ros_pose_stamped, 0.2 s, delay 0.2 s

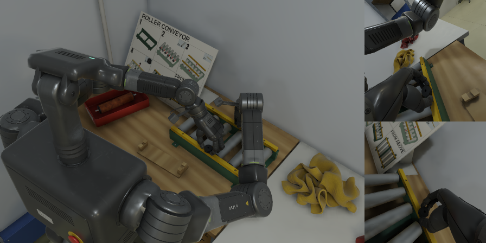R 619 -144 81, -1 0 -100, 91 42 0, 19, tips 13 31 124, 24 67 126, 6 64 124, -9 40 60, -21 39 54. L 445 -111 82, 0 1 -100, 6 100 1, 26, tips 18 -27 124, 23 -68 125, 5 -68 125, -10 -41 58, -22 -40 53. Base. Camera -247 -435 1026, 58 36 -73, 54 -84 1
right_pose: {position: {x: 0.6194, y: -0.1441, z: 0.0806}, orientation: {x: -0.539, y: -0.842, z: 0.001, w: 0.002}}
right_gripper: {position: 0.0194}
right_thumb: {thumb_x: 0.0131, thumb_y: 0.0310, thumb_z: 0.1236}
right_index: {index_x: 0.0243, index_y: 0.0665, index_z: 0.1256}
right_middle: {middle_x: 0.0055, middle_y: 0.0642, middle_z: 0.1244}
right_ring: {ring_x: -0.0095, ring_y: 0.0402, ring_z: 0.0596}
right_little: {little_x: -0.0209, little_y: 0.0395, little_z: 0.0541}
left_pose: {position: {x: 0.4446, y: -0.1106, z: 0.0824}, orientation: {x: 0.029, y: 1.000, z: 0.004, w: 0.002}}
left_gripper: {position: 0.0264}
left_thumb: {thumb_x: 0.0178, thumb_y: -0.0271, thumb_z: 0.1237}
left_index: {index_x: 0.0232, index_y: -0.0685, index_z: 0.1252}
left_middle: {middle_x: 0.0052, middle_y: -0.0685, middle_z: 0.1247}
left_ring: {ring_x: -0.0096, ring_y: -0.0408, ring_z: 0.0582}
left_little: {little_x: -0.0217, little_y: -0.0400, little_z: 0.0528}
base: {forward: 0.0000, left: 0.0000, turn_left: 0.000}

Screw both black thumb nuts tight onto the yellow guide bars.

right_pose: {position: {x: 0.6190, y: -0.1426, z: 0.0812}, orientation: {x: -0.792, y: -0.611, z: -0.001, w: -0.001}}
right_gripper: {position: 0.0046}
right_thumb: {thumb_x: 0.0195, thumb_y: 0.0549, thumb_z: 0.1146}
right_index: {index_x: 0.0214, index_y: 0.0496, index_z: 0.1206}
right_middle: {middle_x: 0.0055, middle_y: 0.0528, middle_z: 0.1204}
right_ring: {ring_x: -0.0105, ring_y: 0.0411, ring_z: 0.0569}
right_little: {little_x: -0.0209, little_y: 0.0404, little_z: 0.0521}
left_pose: {position: {x: 0.4424, y: -0.1113, z: 0.0817}, orientation: {x: -0.302, y: 0.953, z: 0.003, w: -0.002}}
left_gripper: {position: 0.0238}
left_thumb: {thumb_x: 0.0151, thumb_y: -0.0285, thumb_z: 0.1247}
left_index: {index_x: 0.0232, index_y: -0.0642, index_z: 0.1260}
left_middle: {middle_x: 0.0062, middle_y: -0.0642, middle_z: 0.1257}
left_ring: {ring_x: -0.0095, ring_y: -0.0399, ring_z: 0.0666}
left_little: {little_x: -0.0213, little_y: -0.0390, little_z: 0.0598}
